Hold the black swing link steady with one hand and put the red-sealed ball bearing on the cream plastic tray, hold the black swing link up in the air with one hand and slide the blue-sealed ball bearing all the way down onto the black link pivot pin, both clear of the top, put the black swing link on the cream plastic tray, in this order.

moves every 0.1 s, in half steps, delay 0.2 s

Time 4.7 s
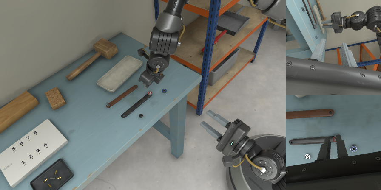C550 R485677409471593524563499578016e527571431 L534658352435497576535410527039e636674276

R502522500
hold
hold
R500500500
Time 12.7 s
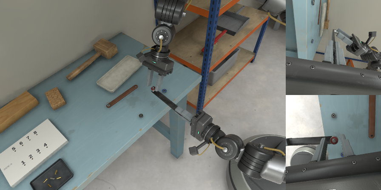C550 R492662393475593472426500567034e540570459 L513666369432501573499400500004e616658288

hold
R500504500498506502500
R498508498494510506500
R498512498492514506500
R498510498494514506500
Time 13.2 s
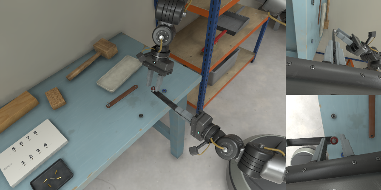C550 R491662393473592472427500569034e540571460 L513666369432501573499400500004e616658288

R500506500496510504500
R500502498
hold
R500498500500500500467
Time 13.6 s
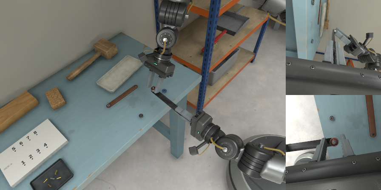C550 R491664393468590471433500574034e541573461 L513666369432501573499400500004e616658288

hold
hold
hold
hold
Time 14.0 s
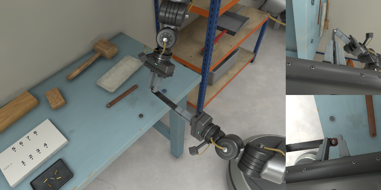C550 R491664393468590471433500574022e541574462 L513666369432501573499400500004e616658288

hold
R500498500500500500506
R500496500
R500492500
R502488500
R502486498
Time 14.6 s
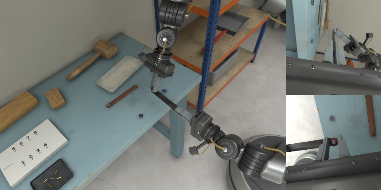C550 R491663393468590471433500574022e541573462 L513666369432500573499400500004e616658288

R502484498
R500482498
R500480500
R500476500
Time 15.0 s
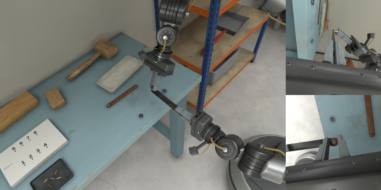C550 R491661393468590471433500574022e542572462 L513666369432500573500400500004e616658288

R502472500
R502476500
R502482500
R500492500
